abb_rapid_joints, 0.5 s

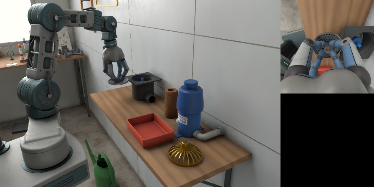R joints -69 56 11 96 7 67 65, 511 220 132, 11 -3 -99, 51 -86 8, 22, tips 0 -18 157, 22 0 157, 0 23 157, -19 0 156. Torso joints 528. Base. Camera -103 -670 484, 60 70 -38, 75 -66 -4
MoveAbsJ [-69.0,56.4,11.4,95.7,7.2,67.0,64.9], vmax, fine, tool0;
g_MoveTo 22.5;
Set_thumb [0.0,-18.3,156.6];
Set_index [21.9,0.0,157.0];
Set_middle [0.0,23.2,157.2];
Set_ring [-19.2,0.0,156.5];
Set_torso [527.7];
Set_base [0.0,0.0,0.0];

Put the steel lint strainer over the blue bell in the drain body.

MoveAbsJ [-56.3,45.9,22.3,76.2,10.8,75.7,58.9], vmax, fine, tool0;
g_MoveTo 7.5;
Set_thumb [0.0,-9.6,152.7];
Set_index [7.1,0.0,149.8];
Set_middle [0.0,7.3,149.8];
Set_ring [-5.5,0.0,149.5];
